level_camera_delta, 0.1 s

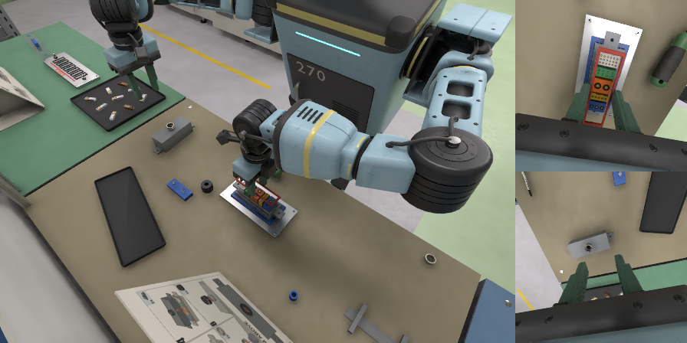R -293 427 614, -1 100 0, -65 0 -76, 41. L -6 564 403, 0 100 0, 65 0 76, 34. Base. Camera 1504, -1 78 62, 100 1 0

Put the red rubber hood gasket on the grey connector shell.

R500500500 L500505500500500500499 B500500500
